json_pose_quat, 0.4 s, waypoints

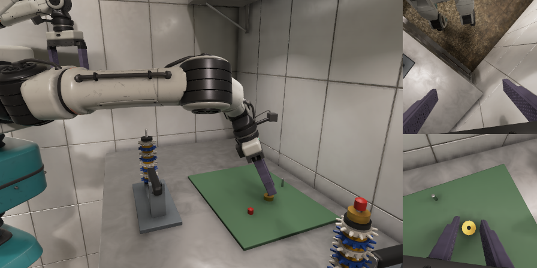R 457 -616 902, 11 -41 -91, -96 -26 0, 40. L 427 107 1200, 0 0 -100, 0 100 0, 128. Base. Camera -247 -697 1272, 88 38 -29, 39 -92 -1
{"right": {"position": [0.457, -0.616, 0.902], "rotation": [0.132, 0.776, -0.593, 0.170], "gripper": 0.040}, "left": {"position": [0.427, 0.107, 1.200], "rotation": [0.000, -0.001, 1.000, 0.000], "gripper": 0.128}, "base": [0.000, 0.000, 0.000]}

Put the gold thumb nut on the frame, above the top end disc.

{"right": {"position": [0.458, -0.615, 0.877], "rotation": [0.133, 0.775, -0.594, 0.170]}}
